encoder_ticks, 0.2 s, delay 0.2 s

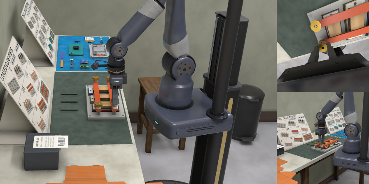R joints 2 15 123 0 42 -167, 326 -8 81, -1 0 -100, -26 -97 0, 28. Torso joints 513. Base. Camera 871 1489 900, -36 -82 -44, -93 36 7
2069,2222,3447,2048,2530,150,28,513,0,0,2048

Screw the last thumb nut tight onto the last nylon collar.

2068,2230,3450,2048,2518,150,17,513,0,0,2048
